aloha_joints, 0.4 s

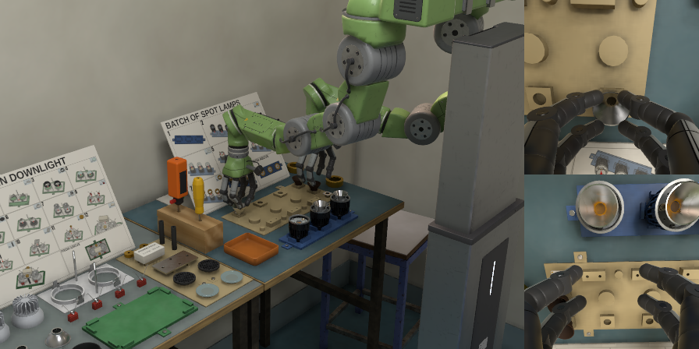R joints -19 -24 61 68 131 133 60, 431 -79 116, 0 0 -100, 0 100 0, 58, tips 18 -37 147, 18 37 146, -18 37 147, -18 -37 147. L joints -11 17 33 37 33 -106 -45, 579 97 47, 0 0 -100, 0 100 0, 13, tips 19 13 146, 18 -16 146, -18 -16 147, -18 15 146. Torso joints 801. Base. Camera -807 1560 995, 61 -69 -39, -75 -66 0
[-0.200, 0.301, 0.584, 0.646, 0.584, -1.849, -0.784, 0.11, 0.019, 0.013, 0.146, 0.018, -0.016, 0.146, -0.018, -0.016, 0.147, -0.018, 0.015, 0.146, -0.326, -0.410, 1.066, 1.183, 2.286, 2.322, 1.042, 0.46, 0.018, -0.037, 0.147, 0.018, 0.037, 0.146, -0.018, 0.037, 0.147, -0.018, -0.037, 0.147, 0.801, 0.000, 0.000, 0.000]

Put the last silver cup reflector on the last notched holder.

[-0.202, 0.259, 0.651, 0.669, 0.617, -1.916, -0.749, 0.00, 0.019, 0.010, 0.146, 0.018, -0.011, 0.144, -0.018, -0.009, 0.145, -0.018, 0.009, 0.144, -0.327, -0.411, 1.066, 1.184, 2.286, 2.322, 1.042, 0.46, 0.019, -0.038, 0.146, 0.018, 0.038, 0.146, -0.018, 0.038, 0.146, -0.018, -0.037, 0.147, 0.801, 0.000, 0.000, 0.000]
